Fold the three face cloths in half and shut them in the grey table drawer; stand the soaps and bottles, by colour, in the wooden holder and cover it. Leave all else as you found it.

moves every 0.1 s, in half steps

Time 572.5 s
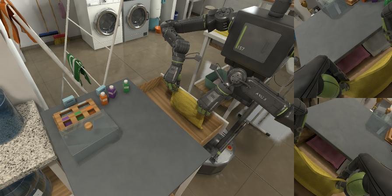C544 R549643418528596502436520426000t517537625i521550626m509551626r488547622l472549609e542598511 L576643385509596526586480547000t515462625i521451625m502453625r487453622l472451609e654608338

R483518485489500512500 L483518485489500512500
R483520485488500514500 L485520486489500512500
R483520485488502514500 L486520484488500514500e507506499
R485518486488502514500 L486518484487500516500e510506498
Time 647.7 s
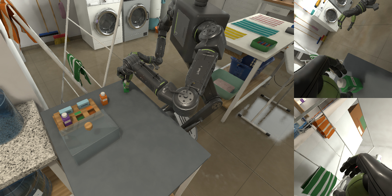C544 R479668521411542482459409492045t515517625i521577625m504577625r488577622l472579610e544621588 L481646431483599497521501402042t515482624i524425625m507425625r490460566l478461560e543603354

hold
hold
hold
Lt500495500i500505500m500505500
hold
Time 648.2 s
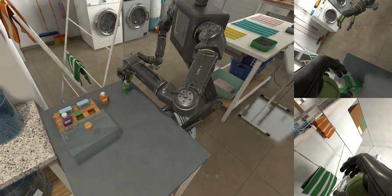C544 R479668521411542482459409492045t515517625i521577625m504577625r488577622l472579610e544621588 L481647432483599497520501402038t515480624i524427625m507427625r490460566l478461560e543603354

Lt500495500i500505500m500505500
Lt500496500i500505500m500505500
Lt500496500i500505500m500505500
Lt500496500i500505500m500505500
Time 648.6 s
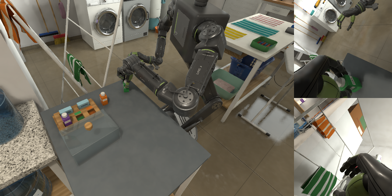C544 R479668521411542482459409492045t515517625i521577625m504577625r488577622l472579610e544621588 L481647432483599497520501402028t515476624i524433625m507433626r490460566l478461560e543603354

Lt500501500i500505500m500505500
Lt500492498i499503499m500503498r500500499l500500499
Lt501483496i499506498m499506497r500500497l501500497
L501500498t502474492i498508497m499508496
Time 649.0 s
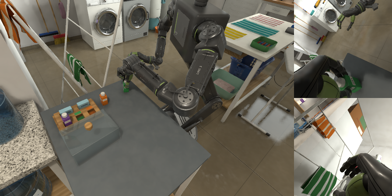C544 R479668521411542482459409492045t515517625i521577625m504577625r488577622l472579610e544621588 L481647432483599497520501402026t515474624i524434625m506434625r490460565l479461558e543603354

Lt502477493i499510497m499509496r500500497
Lt502478493i499512497m500511496r500500497l501500497
Lr500500497
Lr500500497
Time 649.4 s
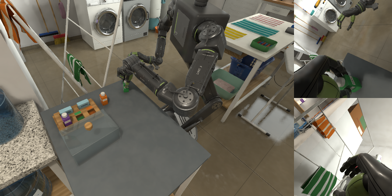C544 R479668521411542482459409492045t515517625i521577625m504577625r488577622l472579610e544621588 L481647431483599497520501402025t515473624i524434625m507434625r490460561l479461555e543603354

Lr500500497l500500498
hold
hold
Lr500499498l500499498
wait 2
Lr499499499l500499499
hold
L503500499
Lr500498499l500499500
hold
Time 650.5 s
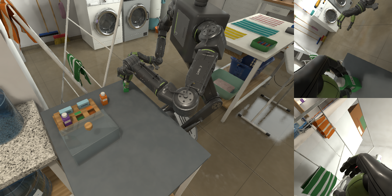C544 R479668521411542482459409492045t515517625i521577625m504577625r488577622l472579610e544621588 L481647431483598497520501402025t515474624i524434625m507434625r490459557l478459551e543603354

hold
L502482497500498500500
L501464491500496500500
L496446483500492500500
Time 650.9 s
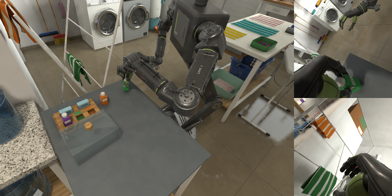C544 R479668521411542482459409492045t515517625i521577625m504577625r488577622l472579610e544621588 L481642430483599497523501403025t515474624i524434625m507434625r490457556l478458551e543601353

L493436474500488500500
L482434462499484502500
L472440451500484500500
L465450444500482500500
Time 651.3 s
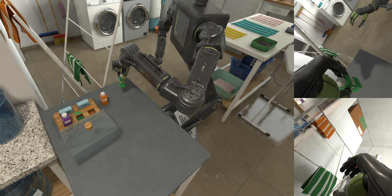C544 R479668521411542482459409492045t515517625i521577625m504577625r488577622l472579610e544621588 L476629421484599494534500406025t515474624i524434625m507434625r490457556l478458551e544595351

L460458441500482500500
L455470440500482500500
L454482442500482500500
L456488443499484502500
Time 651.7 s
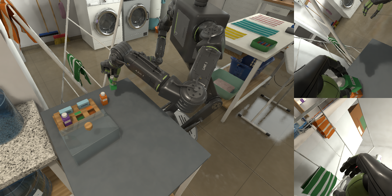C544 R479668521411542482459409492045t515517625i521577625m504577625r488577622l472579610e544621588 L467624410485599493545500411025t515474624i524434625m507434625r490457556l478458551e543592350

L452490441499484502500e493488500
L451492440500484500500e489488502
L449494439500484500500
L448496440499486502500
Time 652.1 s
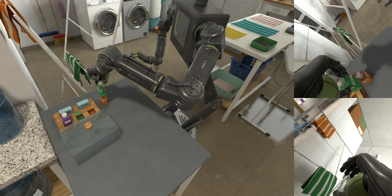C544 R479668521411542482459409492045t515517625i521577625m504577625r488577622l472579610e544621588 L455623396486599491555500417025t515474624i524434625m507434625r490457556l478458551e541590350

L449498443499490502500
L447504442499492502500
L446510444499492502500
L448514448499494502500t503478493i498512496
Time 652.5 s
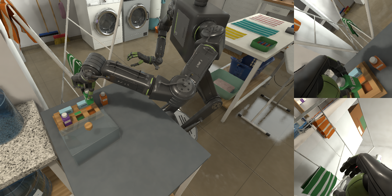C544 R479668521411542482459409492045t515517625i521577625m504577625r488577622l472579610e544621588 L442625382486598490561500421025t515474624i524434625m507434625r490457556l478458551e534590354

L452522453500494500500
L458538461
L466550468
L483548482
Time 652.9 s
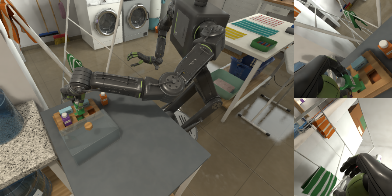C544 R479668521411542482459409492045t515517625i521577625m504577625r488577622l472579610e544621588 L433634374487599490563500422025t516474624i524434625m507434625r490457556l478458551e527591360

L496538495
L503520499
L503506499499500502500
hold
